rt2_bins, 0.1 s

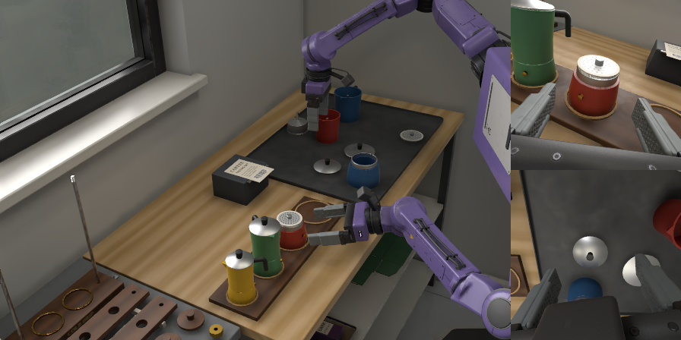R 499 -368 154, 1 1 -100, -31 -95 -1, 94. L 523 16 61, 96 -18 -24, -18 -98 0, 94. Camera 592 1180 940, 5 -85 -52, -100 -3 -5

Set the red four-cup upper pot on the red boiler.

0 123 107 124 128 128 96 0 128 128 128 128 128 128 0
